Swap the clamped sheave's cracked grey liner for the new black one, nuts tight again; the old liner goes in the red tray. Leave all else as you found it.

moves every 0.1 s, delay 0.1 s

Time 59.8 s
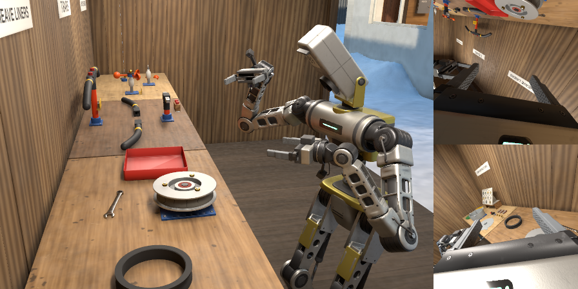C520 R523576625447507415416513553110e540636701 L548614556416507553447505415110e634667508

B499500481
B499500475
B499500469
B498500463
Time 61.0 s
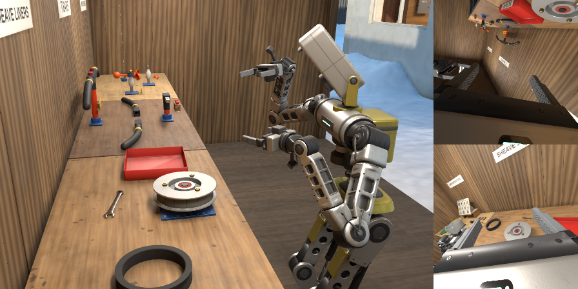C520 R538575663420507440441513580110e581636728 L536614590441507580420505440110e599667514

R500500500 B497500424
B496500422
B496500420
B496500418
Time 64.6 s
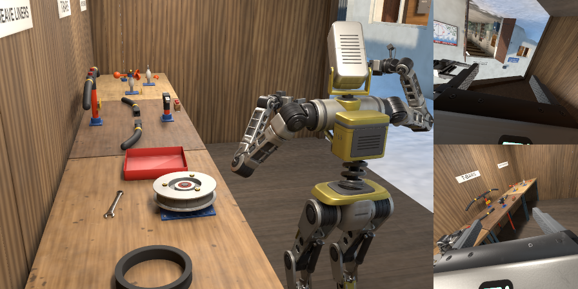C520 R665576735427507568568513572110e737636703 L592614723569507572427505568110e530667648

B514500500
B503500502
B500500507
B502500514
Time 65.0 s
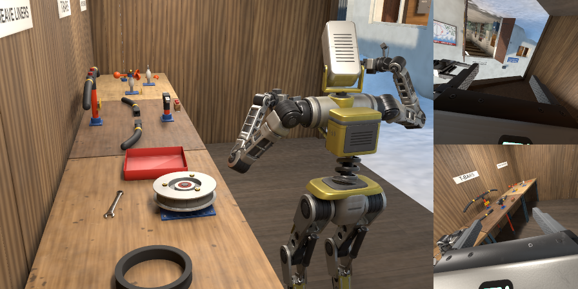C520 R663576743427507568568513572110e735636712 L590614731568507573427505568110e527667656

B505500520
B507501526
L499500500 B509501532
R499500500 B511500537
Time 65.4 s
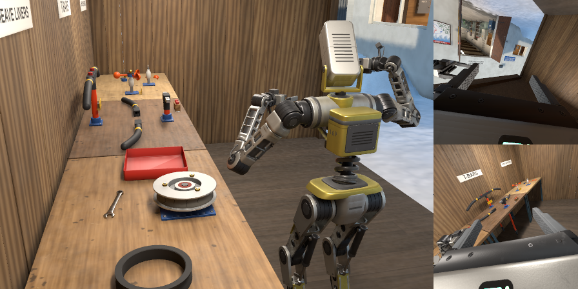C520 R657576746423507563564513576110e730636719 L585614730564507576423505564110e526667651

B513500542
B514500548
R499500500 B515501553
B516501558
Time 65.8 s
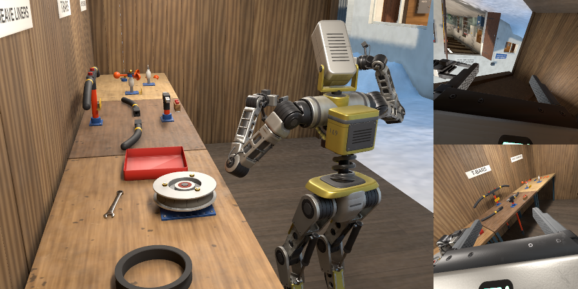C520 R641576754416507553554513583110e718636736 L572614729554507584416505554110e524667643

B517501562
B519501566
L500500499 B520501569
R499500500 B520501573
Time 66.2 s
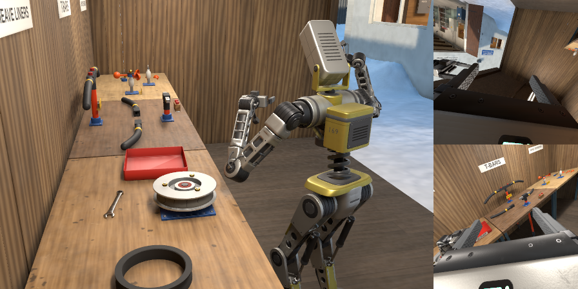C520 R617576761407507536537513592110e696636758 L554614724537507593407505537110e523667630

B521502576
B522502578
B523502580
B523502583
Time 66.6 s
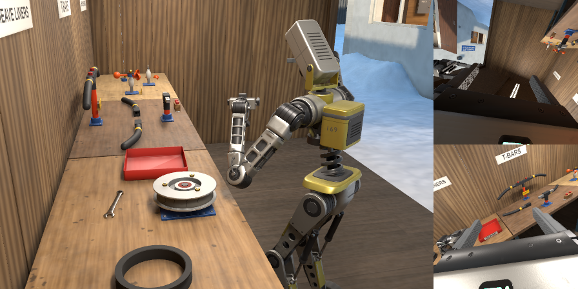C520 R586576764401507514515513598110e664636779 L534614712515507599401505515110e525667615

B523502584
B523502584
B524502584
B524501585
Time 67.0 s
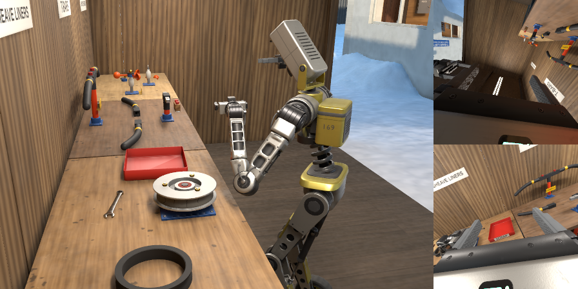C520 R553576758401507489490513599110e624636792 L515614695490507599401505489110e531667598

B523501584
L500500500 B523502583
B523502582
B522502580
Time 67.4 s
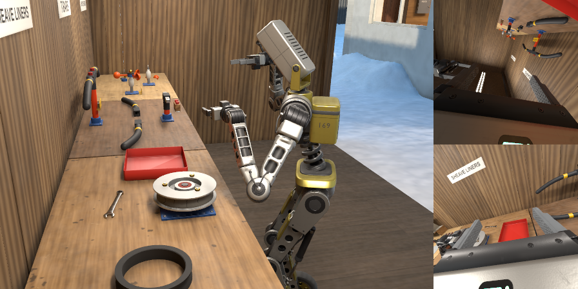C520 R522576745407507464465513593110e582636796 L501614674465507593407505464110e541667584

B521502577
B521501574
B520501572
B519501569
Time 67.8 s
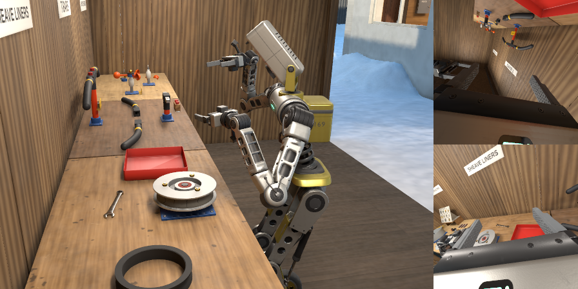C520 R497576725418507443444513582110e543636789 L493614651444507582418505443110e554667574

B518501564
B517501560
B516501555
B514501551
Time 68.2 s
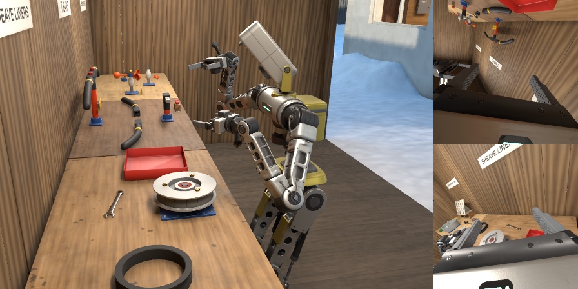C520 R480576704431507428429513569110e513636776 L491614631428507569431505428110e566667568

B512501546
L500500501 B511500540
B510500534
R500500501 B508500529
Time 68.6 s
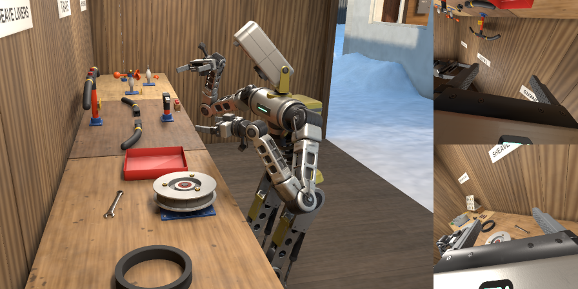C520 R471576687442507419420513558110e493636763 L492614617419507559442505419110e575667565

B507500524
B505500517
R500500502 L499500501 B503500511
hold
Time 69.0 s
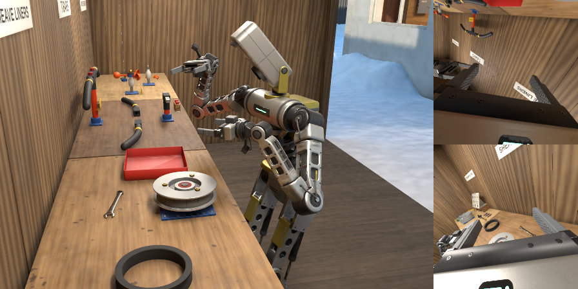C520 R467576678448507415416513552110e483636756 L493614610415507552448505415110e580667564

hold
R500500500
hold
hold
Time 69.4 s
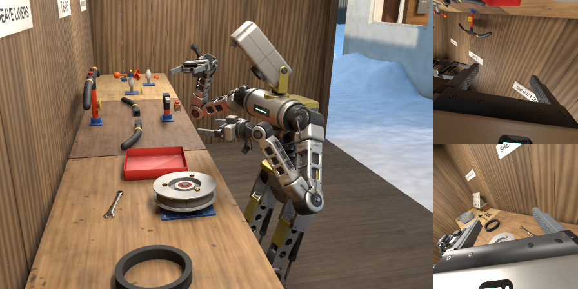C520 R467576678449507414415513551110e482636755 L493614609415507552449505414110e580667564

R489513500505500501478 L495508506490505500460
R477528500511500502500 L489517512480511500460
R471540498516500503500 L484525517471515500460
R471546497520500504500 L483530518465519501461
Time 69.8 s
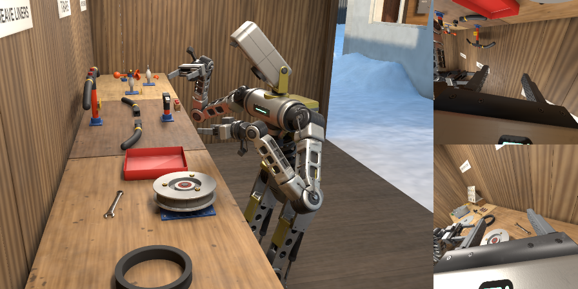C520 R460584678449515415415505552088e484640754 L490619613421518558440488421062e578664561

R470548498520501504500 L485533516462522501500
R468548498520501504500 L487533511462524501500
R467547499520501504500 L491532505463525501500e468477495
R467546499520501504500 L494531499464526501500
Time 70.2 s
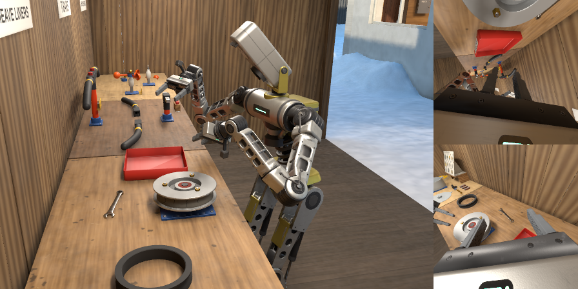C520 R446604677447537424416484551088e488644756 L484633619441551562420452463032e564653555

R468546499520500504500 L496530493466527500500
R468546500519500504500 L497527487467527499500
R467546500519501504500e496498497 L499524480468527497500
R467545500519501504500e492498492 L501520474470527496500
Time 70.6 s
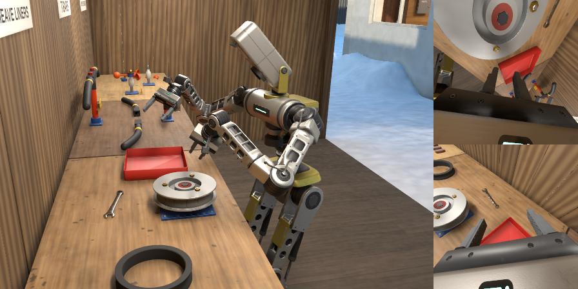C520 R432625677444555438417466544088e489643758 L482646615464580548418448524032e552643554

R468544500519501503500e491501489 L503516468472527494500
R469542500519500503500 L505511464473527492500e490462492
R474536500516500503500 L506505461476525490500e494451489
R480527500512501503500 L506500459479522490500e496452492
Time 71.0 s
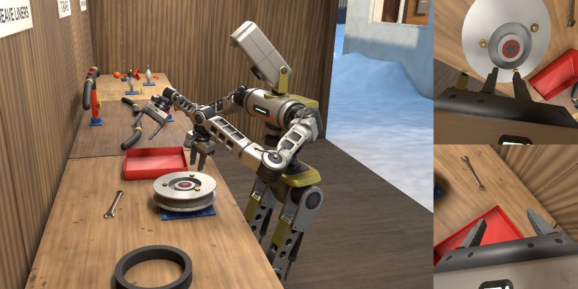C520 R418644677441568456419451532088e485643754 L483652601487597520435476572032e545630553

R488516500507501502500 L505498468485517492500e499463495
R493509500504500501500 L504499479490511494500e501476497
R497504500 L502500489495506497500e500485499
L500500495498502499500e501491499
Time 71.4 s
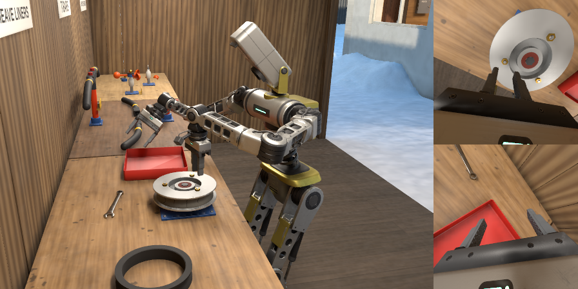C520 R413651677440571464420446527088e483645750 L485651588500600501451499587032e545614550

hold
R500499500
hold
hold
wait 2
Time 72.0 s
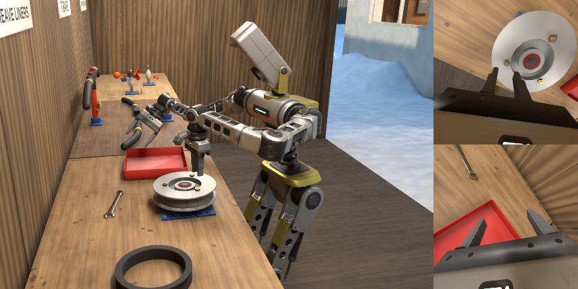C520 R413651677439571463420446527088e483645750 L485651588500600500452500588032e545611550

L500512501500511500500
L500525502499521500500
L499531501499521500500
L499530501500516501500
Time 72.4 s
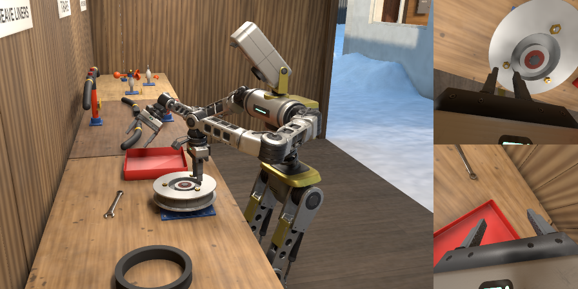C520 R413651677439571463420446527088e483645750 L485658588500600500470501595032e545614550

L500524500500508501500
L500517500500502500468
L500509500
hold
